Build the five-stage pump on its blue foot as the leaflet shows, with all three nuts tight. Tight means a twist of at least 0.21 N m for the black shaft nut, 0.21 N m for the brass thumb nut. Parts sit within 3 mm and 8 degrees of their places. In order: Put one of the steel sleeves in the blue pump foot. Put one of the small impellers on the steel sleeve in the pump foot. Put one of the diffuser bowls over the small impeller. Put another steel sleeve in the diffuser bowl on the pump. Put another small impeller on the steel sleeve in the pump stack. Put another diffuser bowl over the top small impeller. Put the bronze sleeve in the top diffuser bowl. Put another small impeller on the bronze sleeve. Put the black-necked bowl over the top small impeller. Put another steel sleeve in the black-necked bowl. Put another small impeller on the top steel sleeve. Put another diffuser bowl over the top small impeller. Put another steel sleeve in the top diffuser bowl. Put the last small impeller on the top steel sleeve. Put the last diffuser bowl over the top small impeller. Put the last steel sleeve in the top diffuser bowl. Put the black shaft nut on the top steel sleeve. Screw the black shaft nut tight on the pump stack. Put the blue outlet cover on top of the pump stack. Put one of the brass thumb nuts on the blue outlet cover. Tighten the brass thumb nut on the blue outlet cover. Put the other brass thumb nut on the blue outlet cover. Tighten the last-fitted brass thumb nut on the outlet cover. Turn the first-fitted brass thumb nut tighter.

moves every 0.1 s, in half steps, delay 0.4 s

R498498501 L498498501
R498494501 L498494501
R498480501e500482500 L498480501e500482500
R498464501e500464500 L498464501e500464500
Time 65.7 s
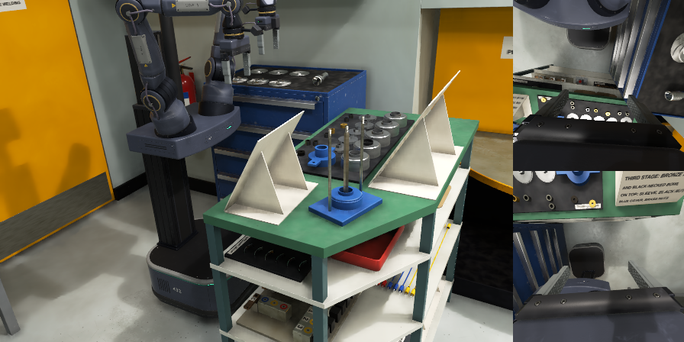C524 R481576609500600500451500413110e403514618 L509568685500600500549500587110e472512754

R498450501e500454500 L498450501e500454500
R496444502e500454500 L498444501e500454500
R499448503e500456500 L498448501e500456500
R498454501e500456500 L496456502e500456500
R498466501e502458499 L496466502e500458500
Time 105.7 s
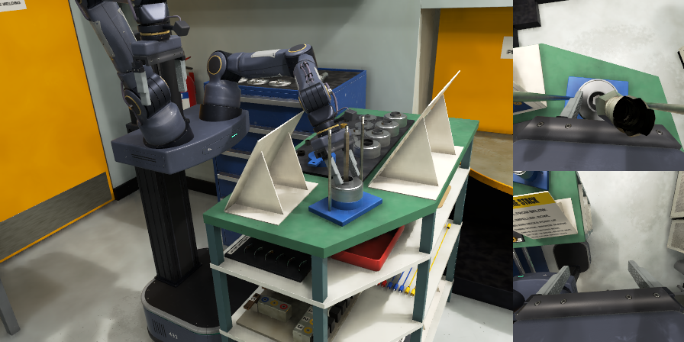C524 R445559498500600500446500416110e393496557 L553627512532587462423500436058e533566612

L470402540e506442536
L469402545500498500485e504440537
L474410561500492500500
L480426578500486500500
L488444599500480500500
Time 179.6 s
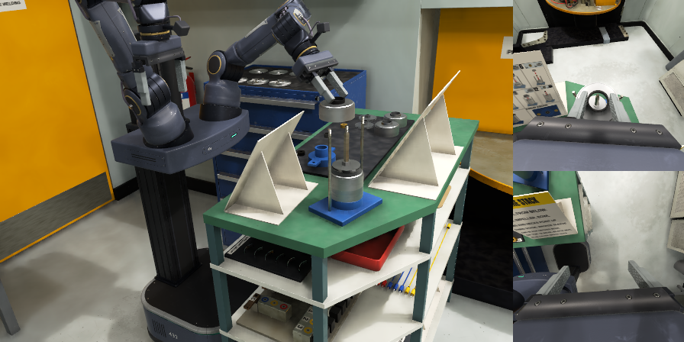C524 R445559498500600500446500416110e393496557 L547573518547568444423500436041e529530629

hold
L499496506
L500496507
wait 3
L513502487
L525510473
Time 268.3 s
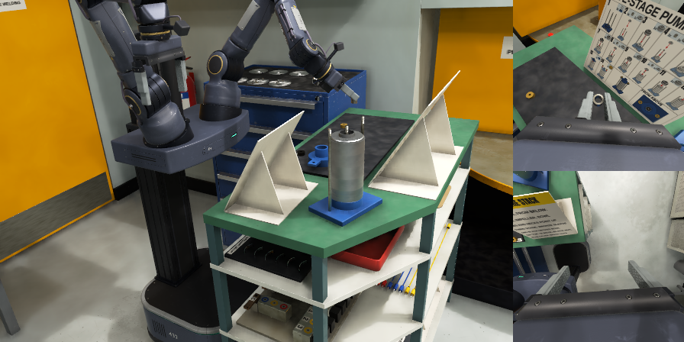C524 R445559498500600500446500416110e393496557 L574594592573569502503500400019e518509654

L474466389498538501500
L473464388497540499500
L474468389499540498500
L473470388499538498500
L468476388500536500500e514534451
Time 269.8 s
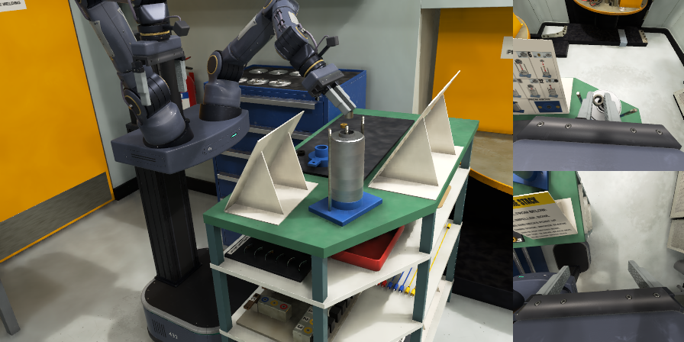C524 R445559498500600500446500416110e393496557 L554582514558568455438500421019e517527617

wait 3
L499498506
hold
L500498504
hold
hold
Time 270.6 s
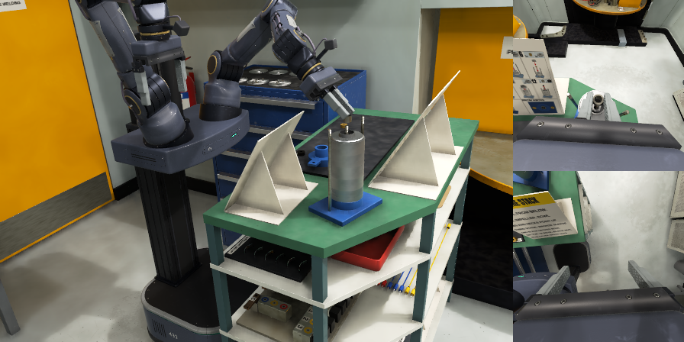C524 R445559498500600500446500416110e393496557 L553582512558568455438500421019e517528616

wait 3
L499510506
L497522507
L499530506
L498534504
L499530503
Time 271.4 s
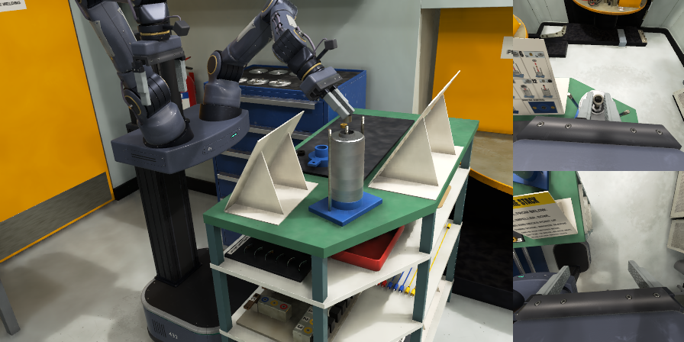C524 R445559498500600500446500416110e393496557 L553584512558568455438500421019e517528616

L499522503500500500519
hold
L498502504
hold
hold
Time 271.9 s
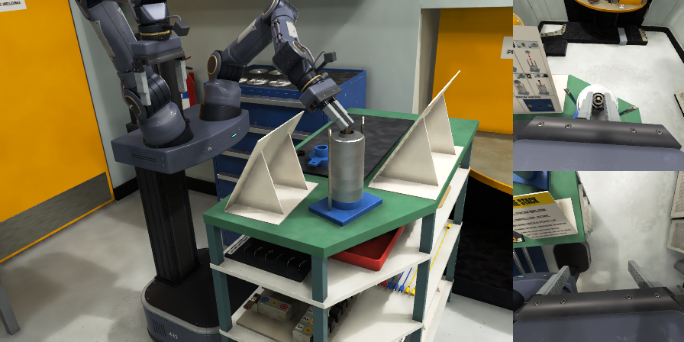C524 R445559498500600500446500416110e393496557 L553590512558568455438500421019e518529614

hold
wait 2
L484486517
L465470531e498472527
L450458552
L447460566498496501510
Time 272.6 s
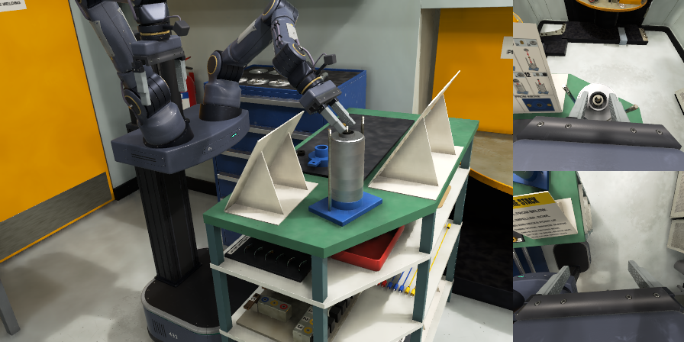C524 R445559498500600500446500416110e393496557 L553591512558568455439500421038e518530614

L459474570494476509500
L472490569488454519500
L486504568486442523500
L491510569486440523500
L494514574486438523500
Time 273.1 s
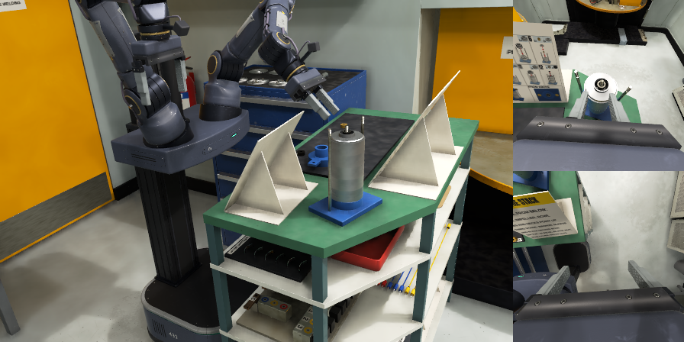C524 R444559498500600500446500416110e393496557 L542583525559568457443497418038e515518624

L492516575487440525500
L492516578485438526500e505492520
L492516575486440523500e508494524
L492516575486440523500
L490514572486442523500
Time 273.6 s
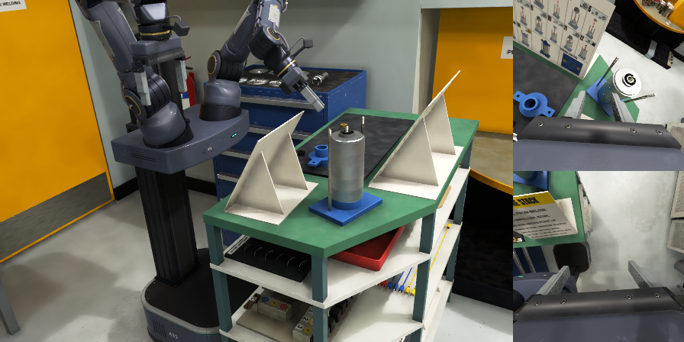C524 R445559498500600500446500416110e393496557 L539586544560578482500477403048e512514628

L489516573486440523500
L489516573486440523500
L489516570486440523500
L489516570486440523500
L488516571485440526500
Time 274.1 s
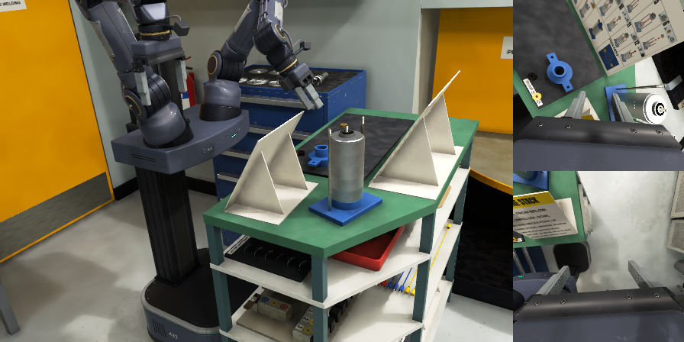C524 R445559498500600500446500416110e393496557 L537590561549587499550471419048e513511635

L487514569485442526500
L487514569486442523500
L487514567486442523500
L488516564486440523500
L489520561486440523500
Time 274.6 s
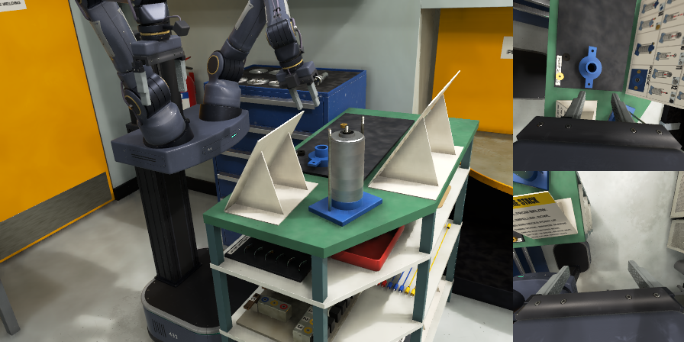C524 R445559498500600500446500416110e393496557 L534595579527596507589478461048e514508647

L488532557487448520500
L490546553489460516500e508502540
L494570544495478510500
L494594536
L496602528
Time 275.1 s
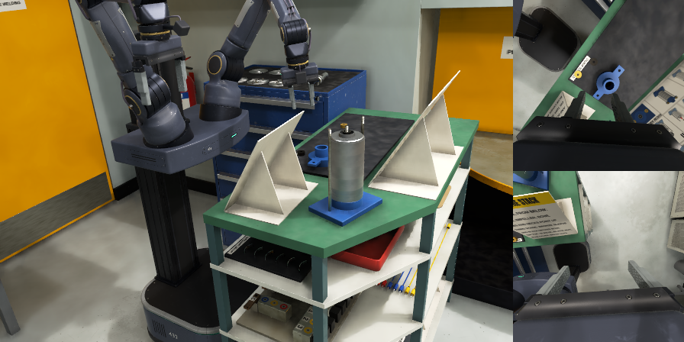C524 R445559498500600500446500416110e393496557 L531600595505600503599495513048e513505661

L496596524
L497582521
L496568517
L499540510
L497524507
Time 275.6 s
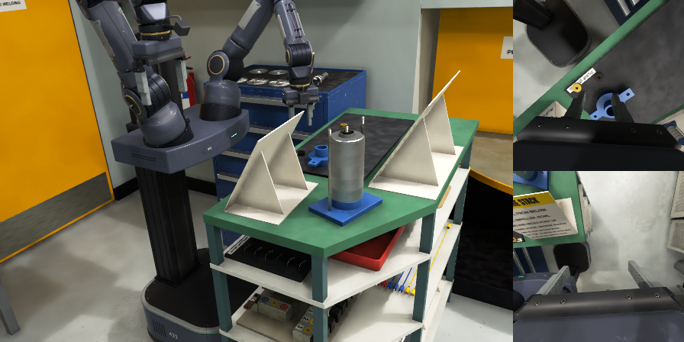C524 R445559498500600500446500416110e393496557 L531623603500600501597500523048e520511659

hold
L499502503
hold
hold
hold
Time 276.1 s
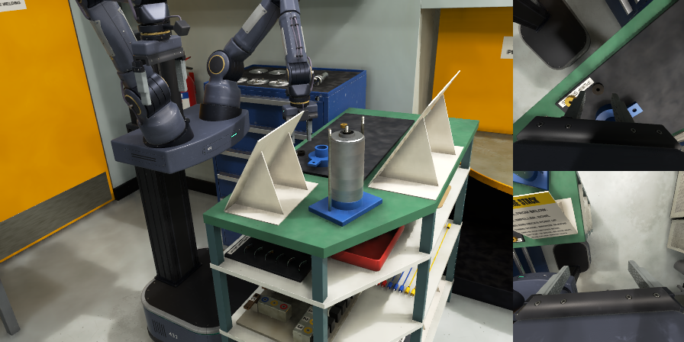C524 R445559498500600500446500416110e393496557 L530634606500600501597500523048e524515655

hold
hold
L497500499
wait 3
L499498503
hold
hold
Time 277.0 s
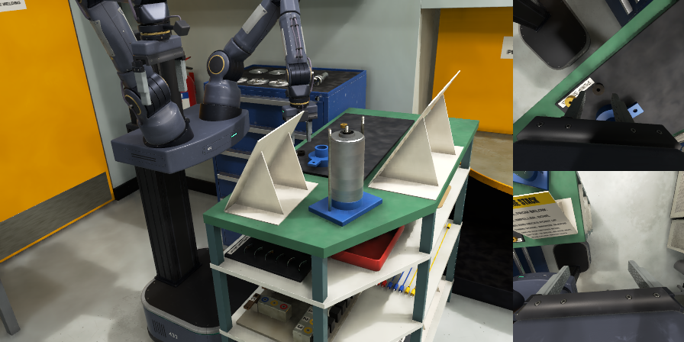C524 R445559498500600500446500416110e393496557 L530634606500600501597500523048e525515655

hold
L500522500
L499544498497500499500
L499554498
L498546501
L498528501
L498510501
L499500503500500500500
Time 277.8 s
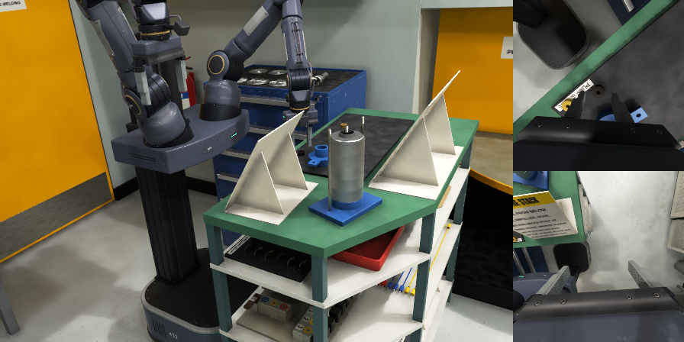C524 R445559498500600500446500416110e393496557 L530641605500600500597500523048e527518651

L499500503500500500460
L498498501500500500460
L498498501500500500460
L498498501500500500462
hold
hold
